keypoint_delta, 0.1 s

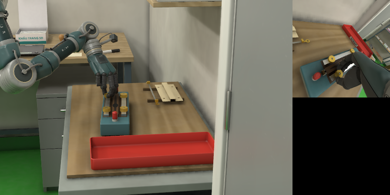R -133 540 1633, 1 100 0, 60 0 -80, 18, tips 13 29 125, 24 61 125, 6 62 126, -10 40 63, -21 40 56. Base. Camera 623, 0 32 95, 100 0 0

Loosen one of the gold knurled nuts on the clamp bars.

R501500501509499488486499509t504521494i499493498m500491496r500500498l500500498 B500500500
